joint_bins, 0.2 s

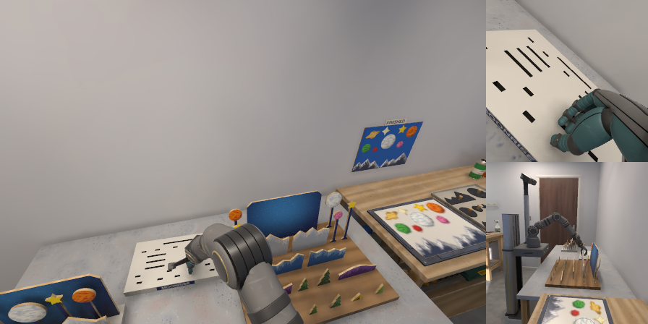R joints -19 51 1 89 -22 9 42, 565 198 35, -12 15 -98, 99 3 -11, 13, tips 13 24 105, 17 50 104, 1 49 104. Torso joints 591. Base. Head -15 31. Camera 28 138 787, 83 -22 -51, -25 -97 0

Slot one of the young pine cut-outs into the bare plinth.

128 128 128 127 128 128 128 34 128 128 128 128 129 128 128 129 128 128 128 128 128 128 128
